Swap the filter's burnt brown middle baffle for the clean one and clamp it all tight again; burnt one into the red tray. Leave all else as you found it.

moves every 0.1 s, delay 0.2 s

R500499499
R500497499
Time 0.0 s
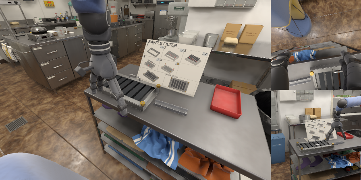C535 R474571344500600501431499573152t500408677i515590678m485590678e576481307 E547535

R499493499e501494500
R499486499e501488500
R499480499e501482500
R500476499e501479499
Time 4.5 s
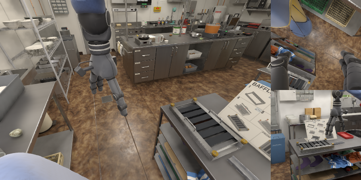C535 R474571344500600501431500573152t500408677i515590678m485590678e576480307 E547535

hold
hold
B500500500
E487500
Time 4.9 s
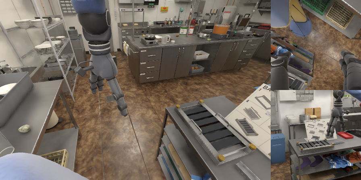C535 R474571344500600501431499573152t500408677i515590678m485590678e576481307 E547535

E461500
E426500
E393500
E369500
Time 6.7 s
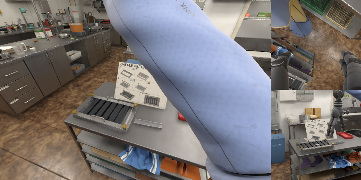C535 R395571275499600500401499484152t500408677i515590678m485590678e483479338 E491535

R503517537500481500500t500509499i500490499m500490499e528467491
R503520545499477500500t500507499i500489499m500489499e525479499
R502522549499475501500t500506500i500489500m500489500e520496510
R502524550499475501500t500506500i500488500m500488500e516506516
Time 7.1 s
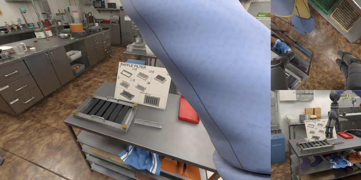C535 R395577288501600501407501462130t500422677i515575678m485575678e492468335 E491535

R502525550500474501500t500507500i500487500m500487500
R502524549501474501500t500508500i500488500m500488500e510513518
R502523549501474501500t500508500i500488500m500488500e509514519
R502523548501475501500t500509500i500488500m500488500e507511514
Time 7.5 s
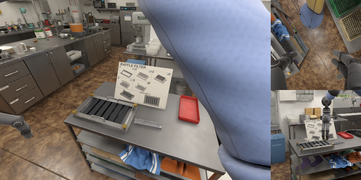C535 R396588309500600499428500431106t500431677i515560678m485560678e498471341 E491535

R502524550501474501500t500509500i500488500m500488500e506508510
R501524549501475501500t500510500i500488500m500488500e504507508
R501524550501474501500t500510500i500488500m500488500
R501523549501474500500t500509500i500488500m500488500
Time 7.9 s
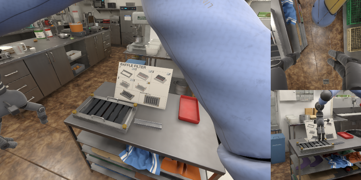C535 R396598330500600499458499409082t500441677i515546678m485546678e500475346 E491535

R502523549501474500500t500511500i500489500m500489500
R502523549501474501500t500512500i500495500m500495500e497509505
R502523549501475501500t500512500i500496500m500496500e496509504
R501523549501475501500t500512500e493510503
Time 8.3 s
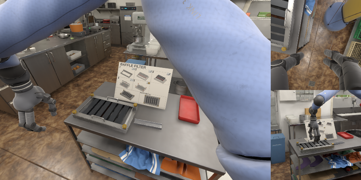C535 R397609351501600499495499400056t500453677i515532678m485532678e499479348 E491535

R501523548501474501500t500503499i500496499m500496499e492514506
R501523549501474501500t500514496i500487497m500487497e495525515
R500523548501475501500t500503500i500498500m500498500e499538524
R501522545501477501500t500514497i500492498m500492498e499540524
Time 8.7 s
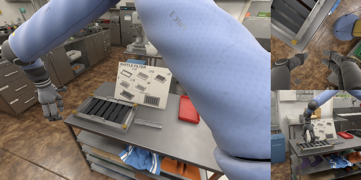C535 R397619372500600499532499405042t500465676i515529678m485529678e496485351 E491535

R501520539501479500500t500498502i500507502m500507502e498537520
R500514528501484500500e497527513
R499509518501489500500e498520509
R499504509502494501500e499515507
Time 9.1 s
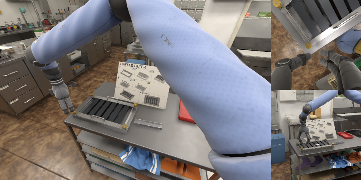C535 R398629390500600498560499420029t500473675i515525677m485525677e496499359 E491535

R500502504501497500500i500501500m500501500e499512505
R501500501501499500500e499508503
hold
hold
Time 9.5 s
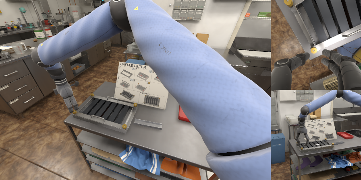C535 R398631394500600499567499426038t500469677i515530678m485530678e497502361 E491535

hold
hold
hold
hold
hold
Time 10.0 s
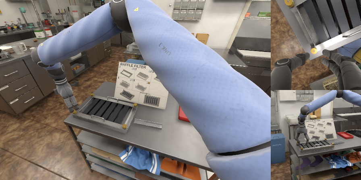C535 R398631394500600500567500426038t500469677i515530678m485530678e497502361 E491535

hold
R500498498
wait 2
R500498499
hold
R500500499
R499507501
R499515503
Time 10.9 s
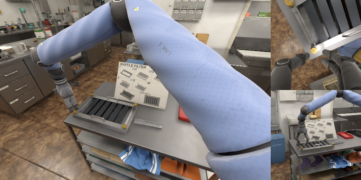C535 R398630394500600500567500426038t500469677i515530678m485530678e497502361 E491535

R499522502
R499524501e497525509
R499519500e499526510
R500511500e501520508
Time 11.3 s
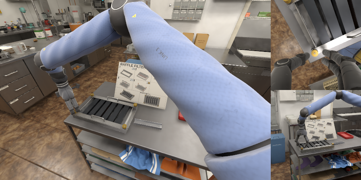C535 R397639395500600500567500426038t500469677i515530678m485530678e495509363 E491535

R500506499
R501503499
hold
R500502499
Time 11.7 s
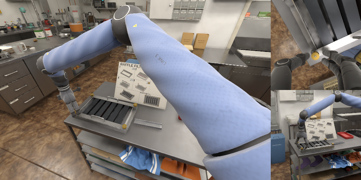C535 R397642396500600500567500426038t500469677i515529678m485530678e495514365 E491535

hold
hold
R500499499t500501500m500499500
R500496499500501501500t500510497i500494499m500492498
R500496499500505501500t500522493i500484496m500483495
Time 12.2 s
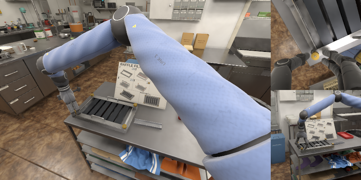C535 R397643396501600500567499426038t500469677i515529678m485530678e495514365 E491535

R501497498500513500500t500532486i500475491m500474491
R501498498500529500500t500525489i500481493m500481493
R501498497500544500500t500493503i500510504m500511504
R502500496500551500500t500489504i500514505m500516505
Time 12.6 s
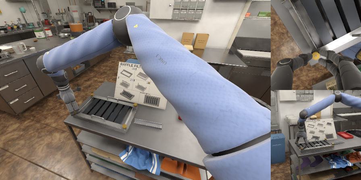C535 R397642396500600500556500417011t500480674i515514674m485513673e497516366 E491535

R501502497500553500500t500481507i500515505e503525509
R500504500500553499500t500481507i500505502m500506502
R500505501499553499500t500482506
R500504499499553500500i500498500m500498500e501523506
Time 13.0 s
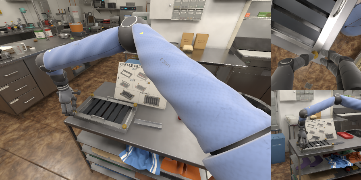C535 R397640396499600501488501401026t500479674i515527678m485527678e500524371 E491535

R501499499500553500500t500503499
R500497498500552500500t500507498
R500498498500552500500t500508498
R499499498500551500500
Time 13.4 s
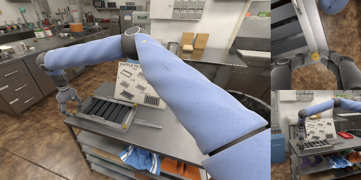C535 R398642395500600500428500430038t500465679i515526679m485526678e501530372 E491535

R499500498500551500500t500502499e498517502
R500500499500552500500
R500499499500551500500e498513501
R500499499500549500500e497510500
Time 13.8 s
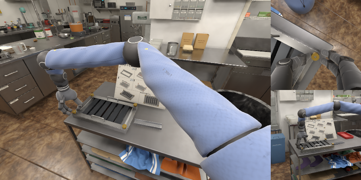C535 R397642395500600500400500508030t500473677i515526679m485526678e502540374 E491535

R500499499500549500500e496504499
R500498499500549500500e497502499
R500498498500549500500e497501499
R500499498500535500500
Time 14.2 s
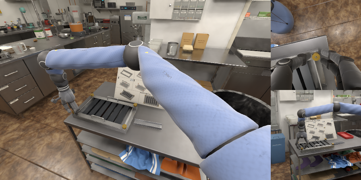C535 R397642395500600500424500565030t500473676i515526679m485526678e502542374 E491535

R500499499500515500500
R500499499500503500500
hold
Rt500501500i500497499m500498499
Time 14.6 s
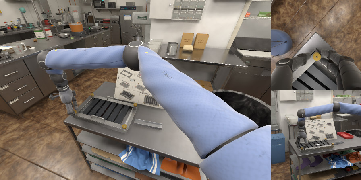C535 R397642395500600500464500593030t500473676i515526679m485526678e502542374 E491535

R500499500t500505500i500494499m500494499e499497499
R500499502m500495500e497494498
R499499502500499500500t500505500i500495500m500496500e497490497
Rt500505500i500496500m500496500e496492497
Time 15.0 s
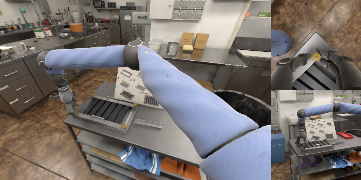C535 R397642396500600500464500593024t500475676i515522678m485522678e502542374 E491535

R500498500500498500500t500499500i500496500m500495500
R500499500500497500500i500495500e499505500
R500499500500496500500t500500499i500496500m500501500e500509501
R500499499500493500500i500496500e499505500
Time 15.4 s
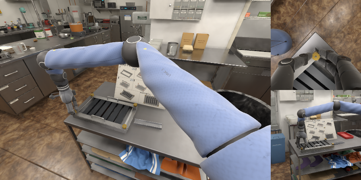C535 R397642396500600500462500593019t500476677i515517678m485518678e501537374 E491535

R500499499500483500500t500501500i500495500m500502500
R500499498501469500500i500499500m500499500
R501498499501458500500t500509497i500495498m500493498
R501498499500452500500t500517494i500490495m500488496e496484496
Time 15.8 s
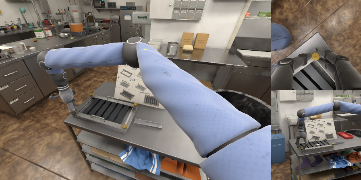C535 R397642396500600500440500580019t500475677i515514679m485519678e501537373 E491535

R501499500500448500500t500520492i500486494m500486495
R500498500500447500500
R500498501500446500500t500519492i500486494m500488495
R500498501500446500500e495481493
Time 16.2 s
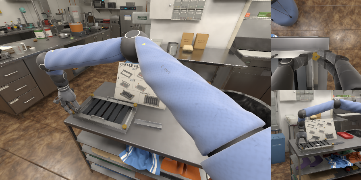C535 R397642396500600500404500529013t500478676i515512677m485515677e501532372 E491535

R500498501500446500500
R500498501500446500500
R500498501500446500500e492479490
R500498501500445501500
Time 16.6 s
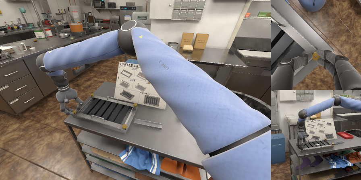C535 R397642396500600500417500445012t500478676i515512677m485515677e498522369 E491535

R500497501500444501500
R500498501500443500500e488478486
R500498500501443500500
R499497500501443500500
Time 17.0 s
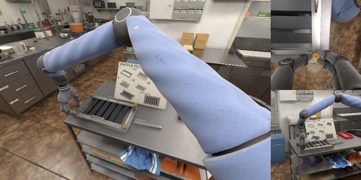C535 R397642396500600499472499404012t500479676i515512677m485515677e496515366 E491535

R500497500500443501500
R500497500500443500500e487480483
R501497499500445500500
R501497499500450500500
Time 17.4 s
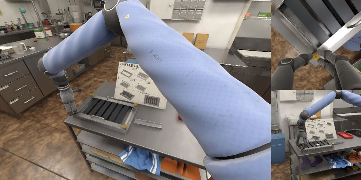C535 R397642396500600500560500420012t500479676i515512677m485516677e490503357 E491535

R501497499500455501500
R502497499500457501500e497498497
R502497499500457500500e499503501
R502497499500457500500e500504502
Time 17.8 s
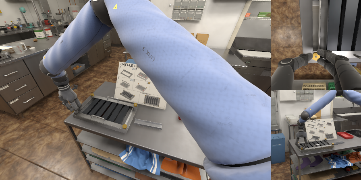C535 R397642396500600500597500477012t500479676i515512677m485515677e487497352 E491535

R502497499500456500500e500503502
R502497499500456500500e501505504
R502498499500457500500e499503501
R502498499500457500500e499502500
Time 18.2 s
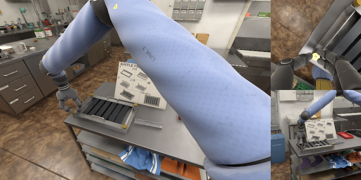C535 R397642396500600500592500539012t500479676i515512677m485515677e487498353 E491535

R502497499500457500500e500503501
R503498500500457500500e501505503
R503498500500456500500e500502501
R503497500500462500500e499502501
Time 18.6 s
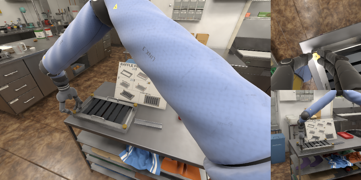C535 R397642396500600500558500581012t500479676i515512677m485515677e487497352 E491535

R503497500500478500500
hold
hold
R503498500500503500500t500516494i500487495m500489496e501507505
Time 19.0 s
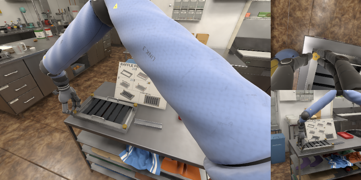C535 R397642396500600500518500598012t500479676i515512677m485515677e487497352 E491535

R503498500500510500500t500507498i500494498m500495498e504511509
R503498500500528500500t500499500i500501500m500501500
R502498500500546500500t500499500i500502500m500502500
R502499500500555499500t500498500i500503500m500503500
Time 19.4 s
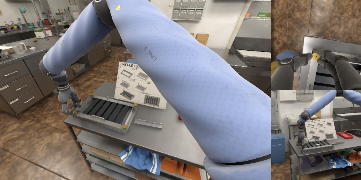C535 R397642396500600500534500594014t500477677i515513678m485516677e489500355 E491535

R501499499500555499500t500497500i500504500m500504500
R500499499500555500500t500495499i500512500m500507500
R500499498501555500500t500495499i500513500m500507500
R500500498500555499500t500498500i500509500m500505501
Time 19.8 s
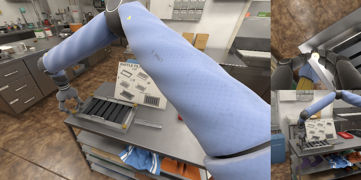C535 R397642396500600500586500551022t500473677i515516678m485519677e493506361 E491535

R499500498500554499500t500502500i500503500m500503501
R499500499500554500500
R500499499500554500500t500502500
R500499499500554500500
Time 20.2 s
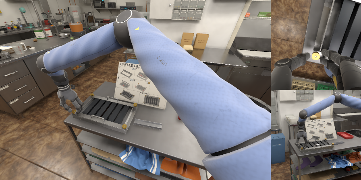C535 R397642396500600500594500466031t500472676i515526678m485525678e498519368 E491535

R499499498500553499500e501523506
R499499498500554499500
R499499498500554499500
R500499499500552500500e500518504
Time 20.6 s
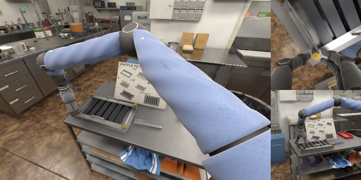C535 R397642396500600500542500409030t500473676i515526678m485525678e500528371 E491535

R500500499500551500500
R500499499500552500500
R500499498500552500500
R500499499500551499500
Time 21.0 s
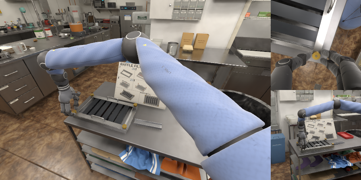C535 R397642396500600500478500403030t500473676i515526678m485525678e501533373 E491535

R500500498500551499500
R499499498500550500500e499511501
R500499499500550500500e499504500
R500498499500549500500e497501499
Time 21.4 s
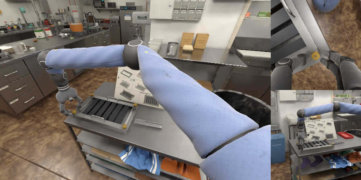C535 R397642396500600500417500443030t500473676i515526678m485525678e502541374 E491535

R500499499500549500500e497502499
R499498499500549500500e497502499
R500498499500549500500e497501499
R500499499500549500500e497501499
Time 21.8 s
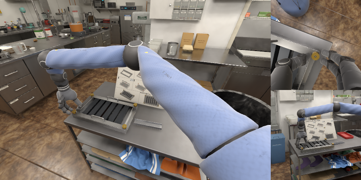C535 R397642396500600500402500520030t500473676i515526678m485525678e502542374 E491535

R500499499500549500500e500503500
R500499499500548500500e500503500
R500499499500549500500e497502499
R500499499500549500500e497501499
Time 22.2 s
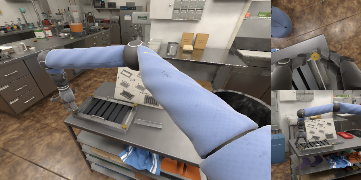C535 R397642396500600500432500573030t500473676i515526678m485525678e502542374 E491535

R500499499500535500500
R500498499500516500500
hold
hold
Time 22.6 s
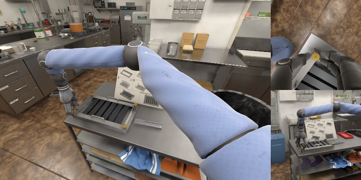C535 R397642396500600500483500599030t500473676i515526678m485525678e502542374 E491535

R501499498t500501500i500499500m500498500e499496499
R502499498501499500500t500504500i500496500m500495500e500492499
Re500492499
R501499499500499500500t500504500i500496500m500495500e497493498
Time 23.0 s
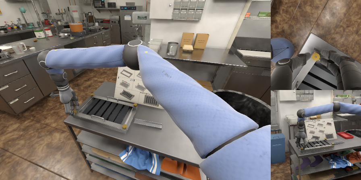C535 R398642396500600500483500599028t500474676i515525678m485523678e502540374 E491535

R500499499500498500500t500504500i500496500m500495500e498499499
R500499499500497500500t500501500i500496500m500495500e498506500
R500499499500495500500t500499500i500496500m500495500e500508501
R500499500500491500500i500496500m500499500e500503500
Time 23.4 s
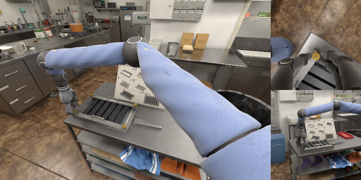C535 R398642396500600500480500598019t500478676i515520678m485518678e502539374 E491535

R500499499500478500500i500496500m500501500
R500499498500465500500i500496500
R499498498500456500500i500499500e496487496
R500498499500451500500t500504499i500498499m500495499
